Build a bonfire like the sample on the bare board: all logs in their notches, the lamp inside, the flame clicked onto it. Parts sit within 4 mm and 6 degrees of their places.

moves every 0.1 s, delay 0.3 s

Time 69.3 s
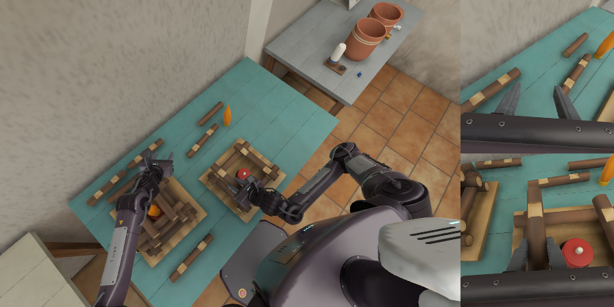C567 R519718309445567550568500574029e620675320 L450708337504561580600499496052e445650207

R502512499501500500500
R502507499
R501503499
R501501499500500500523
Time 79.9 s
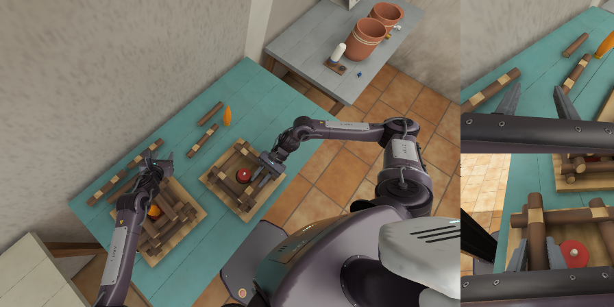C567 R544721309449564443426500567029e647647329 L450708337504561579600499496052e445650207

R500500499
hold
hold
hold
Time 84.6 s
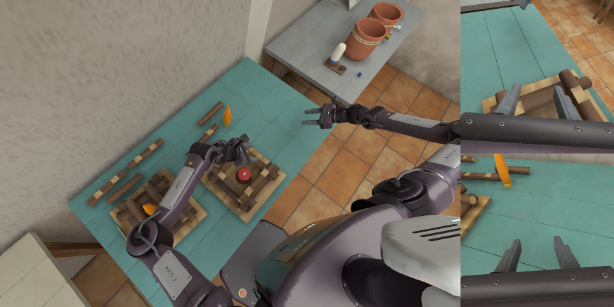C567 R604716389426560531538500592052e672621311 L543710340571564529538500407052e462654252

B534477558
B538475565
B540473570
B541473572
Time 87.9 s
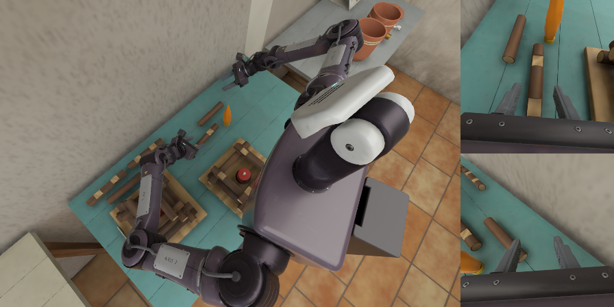C567 R508716434421560490487500599052e606621400 L481729362546564561579500439052e458660248

L513522513
L515525515500501500486
L511519512
L506511507
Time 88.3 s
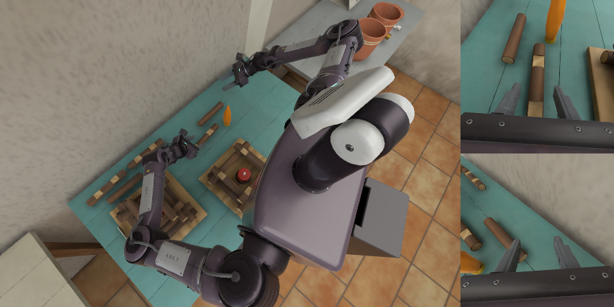C567 R508716434421560490487500599052e606621400 L482732364547564561579500439052e459661251

L503504502
R500498498
hold
L500499498500499500462
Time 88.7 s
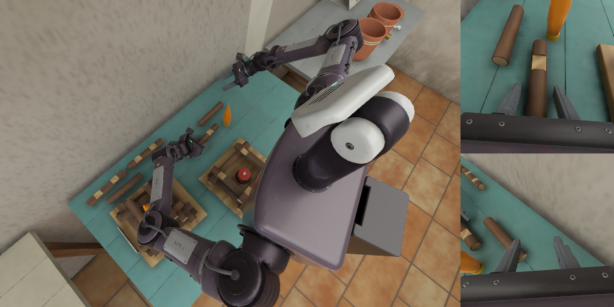C567 R508716434421560490487500599052e606621400 L487741370547564560579500438044e465664259

hold
hold
hold
hold
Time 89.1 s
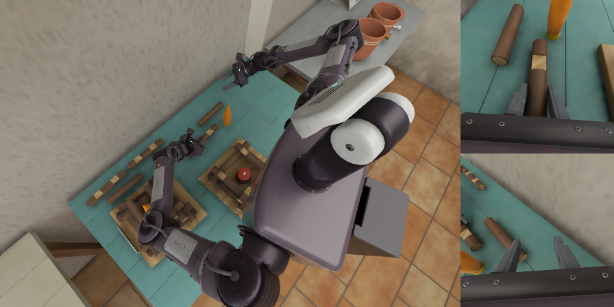C567 R508716434421560490487500599052e606621400 L487741370547564561579500439029e465665259

hold
L500496499
L501491498
L504484496
L507479492500501500500
L513474485
L519471478500502500500
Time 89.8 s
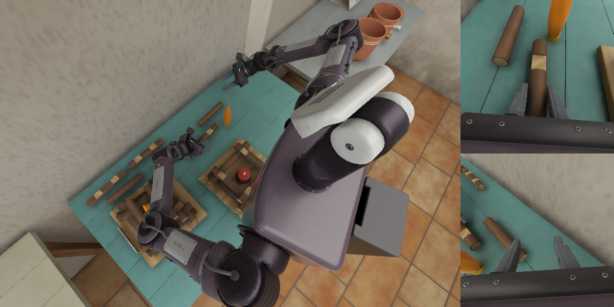C567 R508716434421560490487500599052e606621400 L487740370547564561579500439029e464664258

L525470472
L527470470501502500500
L529473469500503500500
L529475469500503499500e497501478
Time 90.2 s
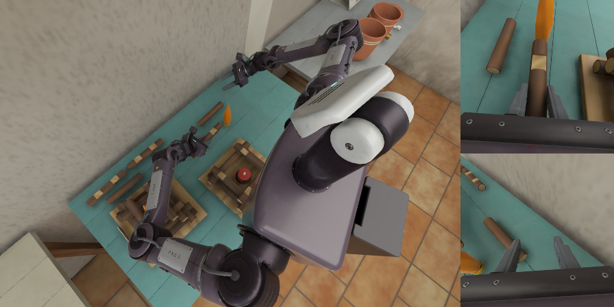C567 R508716434421560490487500599052e606621400 L492729364547565560579500438029e460662250

L530481468500502499500
L532488466500502500500
L531493466500503500500
L528497468
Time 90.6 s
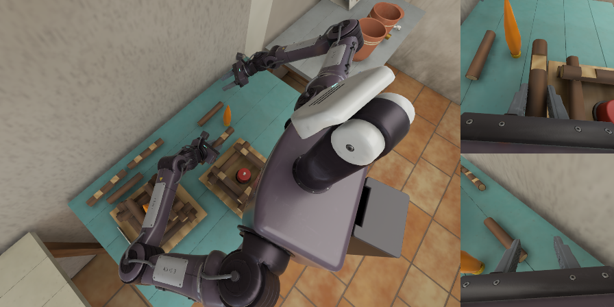C567 R508716434421560490487500599052e606621400 L505717352549565559577500436029e457662238

L521499476500502500500
L513499485
L507499493
hold
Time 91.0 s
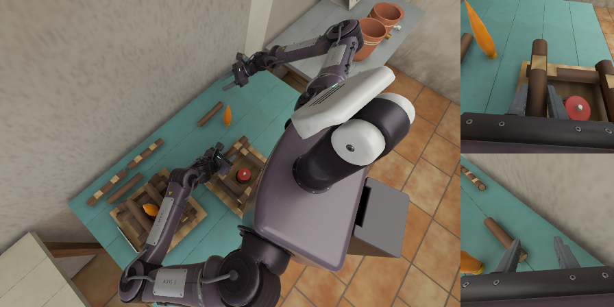C567 R508716434421560490487500599052e606621400 L519714338551565557575500434029e458663228

hold
hold
L500506498501500499500
L500513498
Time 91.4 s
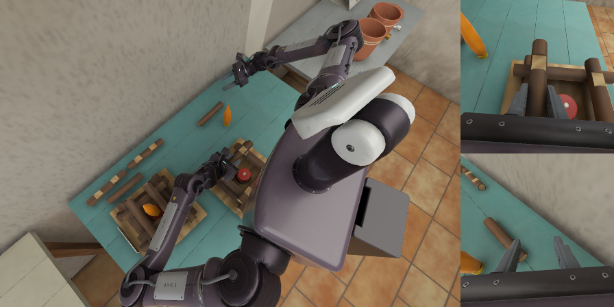C567 R508716434421560490487500599052e606621400 L523713335551565556574500433029e459664226

L500518498
L500518499
L500514499
L500507499
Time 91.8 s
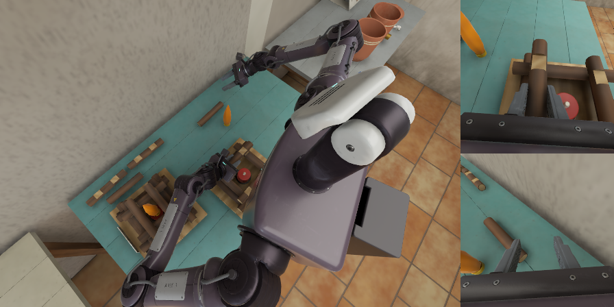C567 R508716434421560490487500599052e606621400 L523716334552564557574500433029e460665225

L500503498
L500501498500500500523
hold
L500500499
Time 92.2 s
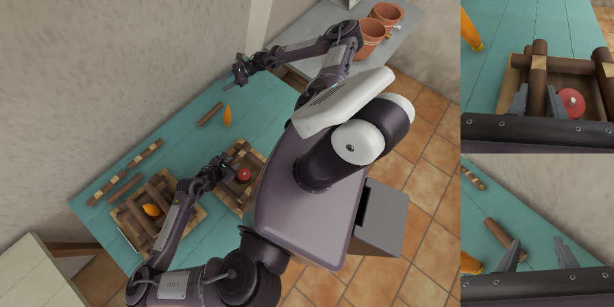C567 R508716434421560490487500599052e606621400 L523723335552564557574500433029e461667225

hold
hold
hold
hold
hold
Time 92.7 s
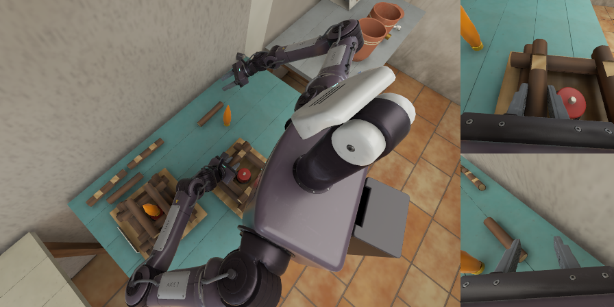C567 R508716434421560490487500599052e606621400 L523723334552564557574500433037e461667225

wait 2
R494500493500499500503 L500495498
R486501487500497500500 L500490498
R476503478500494500500 L500481499501500500500
R467504471501492499500 L500472499
R462505466501492499500 L501463499502500498500
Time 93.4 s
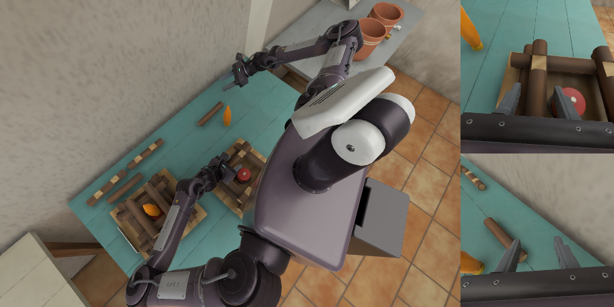C567 R507716433421560489486500599052e606621401 L523722334552564557574500433052e461667225

R460504465500491499500 L501459500503500497500
R460505464500491499500 L501466499503500498500
R459505464501491500500 L501477499502500498500
R460505464501491500500 L501488499
